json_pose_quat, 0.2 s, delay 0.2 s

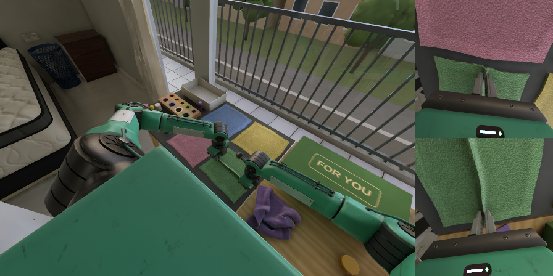R 454 123 16, 0 1 -100, 100 -8 0, 8. L 472 324 16, -1 -1 -100, 100 -9 -1, 7. Base. Head 44 50. Camera 109 55 725, 46 44 -77, 69 -73 0
{"right": {"position": [0.454, 0.123, 0.016], "rotation": [0.001, -0.736, -0.677, -0.003], "gripper": 0.008}, "left": {"position": [0.472, 0.324, 0.016], "rotation": [0.002, 0.737, 0.676, -0.007], "gripper": 0.007}, "base": [0.000, 0.000, 0.000], "head": [0.760, 0.873]}

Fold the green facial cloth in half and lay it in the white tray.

{"right": {"position": [0.455, 0.122, 0.033], "rotation": [0.001, -0.736, -0.677, -0.001], "gripper": 0.002}, "left": {"position": [0.471, 0.325, 0.030], "rotation": [0.000, 0.737, 0.676, -0.008]}}
